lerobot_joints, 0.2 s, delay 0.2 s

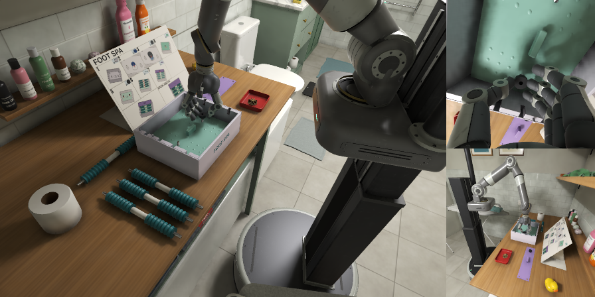R joints -7 49 -30 114 43 35 -73, 521 -155 93, 3 1 -100, 100 3 3, 23, tips 0 -23 175, 30 30 178, 0 23 176, -30 16 178. Torso joints 921. Base. Camera 317 683 731, 10 -71 -69, -98 -19 6
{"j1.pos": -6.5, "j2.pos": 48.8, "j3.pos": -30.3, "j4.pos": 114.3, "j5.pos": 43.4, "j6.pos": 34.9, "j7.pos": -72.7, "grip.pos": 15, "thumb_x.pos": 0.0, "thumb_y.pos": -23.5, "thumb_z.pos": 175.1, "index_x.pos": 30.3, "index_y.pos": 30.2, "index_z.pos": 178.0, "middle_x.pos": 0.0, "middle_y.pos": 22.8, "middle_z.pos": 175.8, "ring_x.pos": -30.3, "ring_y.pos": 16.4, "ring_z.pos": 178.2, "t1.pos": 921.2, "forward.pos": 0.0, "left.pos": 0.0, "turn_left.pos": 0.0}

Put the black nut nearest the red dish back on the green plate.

{"j1.pos": -4.7, "j2.pos": 49.9, "j3.pos": -28.6, "j4.pos": 113.7, "j5.pos": 44.6, "j6.pos": 34.3, "j7.pos": -74.0, "grip.pos": 6, "thumb_x.pos": 0.0, "thumb_y.pos": -15.3, "thumb_z.pos": 172.2, "index_x.pos": 30.3, "index_y.pos": 29.8, "index_z.pos": 177.9, "middle_x.pos": 0.0, "middle_y.pos": 12.4, "middle_z.pos": 172.4, "ring_x.pos": -30.3, "ring_y.pos": 16.7, "ring_z.pos": 177.9, "t1.pos": 921.2, "forward.pos": -0.2, "left.pos": 0.0, "turn_left.pos": 0.0}
